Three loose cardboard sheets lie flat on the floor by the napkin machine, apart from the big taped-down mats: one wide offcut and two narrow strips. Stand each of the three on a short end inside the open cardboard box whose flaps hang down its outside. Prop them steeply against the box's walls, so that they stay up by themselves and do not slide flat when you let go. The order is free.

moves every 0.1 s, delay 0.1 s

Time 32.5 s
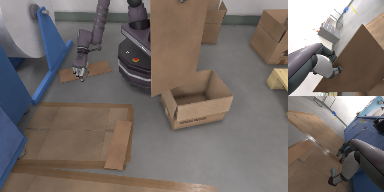C545 R412683467495597475497475403027t515512622i515572622m506535580r491532571l478532563e454572558 L540567460534593490471521593000t519465639i524451641m509454641r491464557l477464552e577546552

L570511504507501503500
L569514503508502503500i496517491m501513492
L567516502508503503500
L563516502507503504500
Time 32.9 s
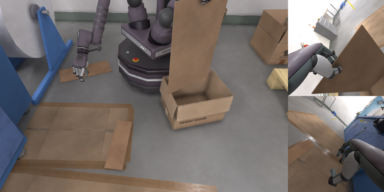C545 R412683467495597475497475403027t515512622i515572622m506535580r491532571l478532563e454572558 L563570462531595497472513595000t518465639i525451641m506454641r491464557l477464552e587554560

L557515501507502504500t498470487i494513493m495517490
L548512501506502503500
L538509501
L526506501503501501500t498470487i495515493m498515491
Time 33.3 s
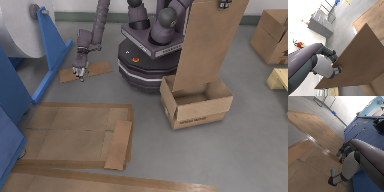C545 R412683467495597475497475403027t515512622i515572622m506535580r491532571l478532563e454572558 L585576462526596505475502597000t518465639i525451640m507454641r491464557l477464552e595562562

L516503501
Li495515492m501512493
Lm505510494
L501499501
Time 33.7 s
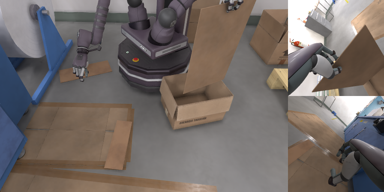C545 R412683467495597475497475403027t515512622i515572622m506535580r491532571l478532563e454572558 L590578462526596506475500597000t517465639i524451641m504454641r491464557l477464552e596563562

Lt498470487i495516492m499514492
hold
hold
Li498518490m504512493
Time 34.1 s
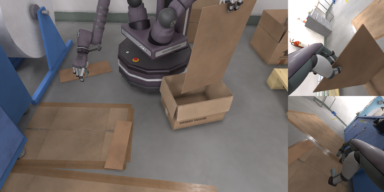C545 R412683467495597475497475403027t515512622i515572622m506535580r491532571l478532563e454572558 L590578462526596506475500597000t515465639i521451641m501455640r491464557l477464552e596563562

R500499500
L499499501t499470487i496517491
Li494510495m500515491
R500500500
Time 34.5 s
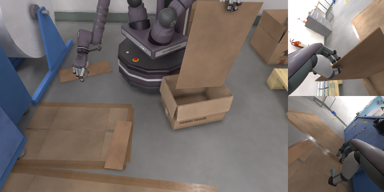C545 R412683467495597475497475403027t515512622i515572622m506535580r491532571l478532563e454572558 L590578462526596506475500597000t516466639i526454639m506452642r491464557l477464552e596563562

Li495512495m497517490
hold
hold
L500503502499499501500i496513492
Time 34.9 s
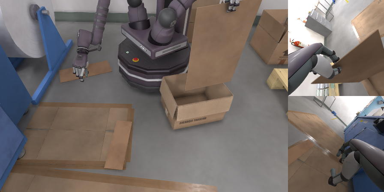C545 R412683467495597475497475403027t515512622i515572622m506535580r491532571l478532563e453572558 L590578462526596506475500597000t516466639i524453640m510453641r491464557l477464552e596563562

L500509502497498502500
L501520502496497503500
L501531501495497503500i497513494m495517490
L500543501
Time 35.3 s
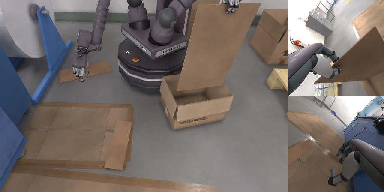C545 R412683467495597475497475403027t515512622i515572622m506535580r491532571l478532563e453572558 L590582463524597504473502596000t515466639i524453639m509453641r491464557l477464552e598566565

L500551501e508516515
L500555500t501469487i495511495
L500556499
L500556498
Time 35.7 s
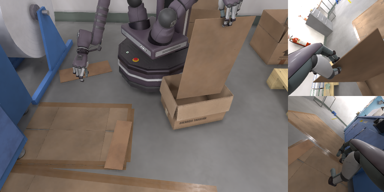C545 R412683467495597475497475403027t515512622i515572622m506535580r491532571l478532563e453572558 L590599462522597502472504596000t515465639i524453640m508452641r491464557l477464552e600571570

L500556497i496514493
L500556497
L501556497
L501556497i497515492
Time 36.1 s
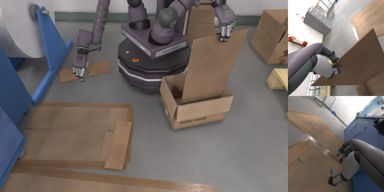C545 R412683467495597475497475403027t515512622i515572622m506535580r491532571l478532563e454572558 L590616461522597502472504596000t515465639i522452640m507453641r491464557l477464552e602574570

L501555497
L500548497
L500540498e507506493
L500528499
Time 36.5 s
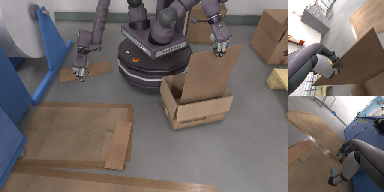C545 R412683467495597475497475403027t515512622i515572622m506535580r491532571l478532563e454572558 L591636460522597502472504596000t515465639i523452640m507453641r491464557l477464552e604576569

L500518499
L500509500
hold
hold
